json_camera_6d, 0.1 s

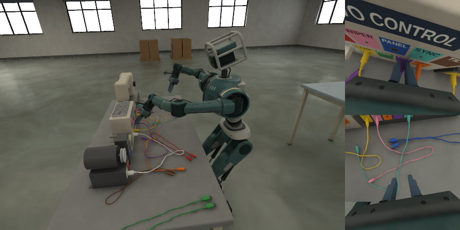R -25 -212 1550, -33 89 32, -28 -42 87, 29. L -252 48 1276, -59 76 27, -15 -43 89, 12. Base. Camera 672, -3 -89 -45
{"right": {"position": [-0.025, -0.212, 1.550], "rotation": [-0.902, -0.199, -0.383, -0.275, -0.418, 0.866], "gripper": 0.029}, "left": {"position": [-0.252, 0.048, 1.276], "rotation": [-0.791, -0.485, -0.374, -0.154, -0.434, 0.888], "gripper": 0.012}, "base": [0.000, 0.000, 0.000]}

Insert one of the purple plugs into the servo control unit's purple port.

{"right": {"position": [-0.024, -0.212, 1.550], "rotation": [-0.902, -0.199, -0.383, -0.275, -0.418, 0.866], "gripper": 0.029}, "left": {"position": [-0.252, 0.050, 1.275], "rotation": [-0.789, -0.485, -0.378, -0.160, -0.431, 0.888], "gripper": 0.000}, "base": [0.000, 0.000, 0.000]}
